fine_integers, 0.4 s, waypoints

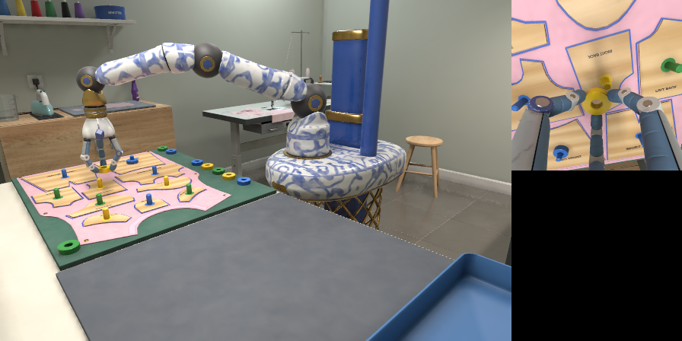R 614 -319 78, 2 -2 -100, 71 -70 3, 35, tips 0 -26 146, 22 13 147, -22 12 147. Base. Camera 910 748 386, -61 -73 -32, -76 65 -3
61430,-31870,7782,28766,12010,127,3502,0,-2552,14588,2209,1297,14661,-2211,1250,14652,0,0,0

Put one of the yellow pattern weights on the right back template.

63702,-30970,7385,28724,12001,241,2038,0,-1357,14092,544,377,13876,-509,245,13828,-1,-6,0
